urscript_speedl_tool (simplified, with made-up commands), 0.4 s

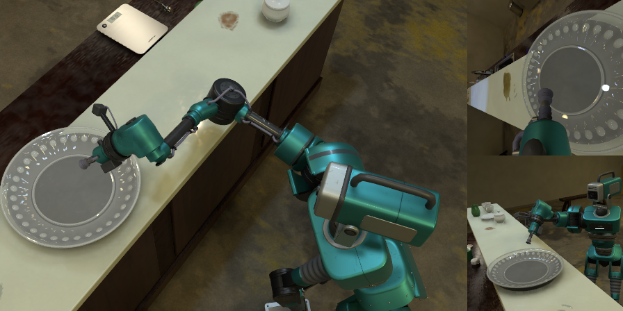R -280 1068 610, -76 64 -7, 39 54 75, 40. Camera 2251, 5 85 52, 100 -6 0

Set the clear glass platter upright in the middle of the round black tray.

speedl(in_tool([0.007, -0.010, -0.027, 0.17, 0.17, 0.01]), a=5)
rq_move(0)
